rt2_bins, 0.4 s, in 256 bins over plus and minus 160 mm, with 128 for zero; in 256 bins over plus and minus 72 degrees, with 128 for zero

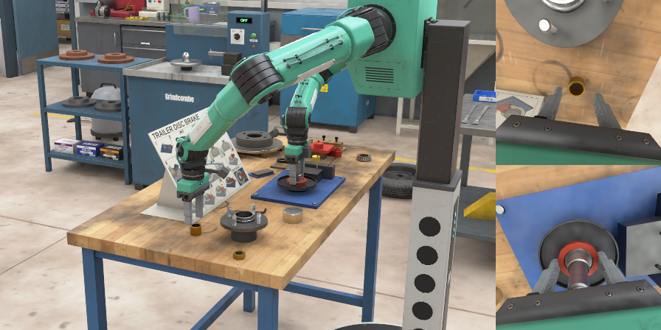R 338 12 48, -2 0 -100, -1 -100 0, 65. L 485 473 50, 0 0 -100, 1 100 0, 54. Base. Camera -408 2125 806, 38 -87 -30, -92 -40 0

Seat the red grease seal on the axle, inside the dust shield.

0 128 128 128 128 128 128 74 128 128 128 128 128 128 130 128 128 128
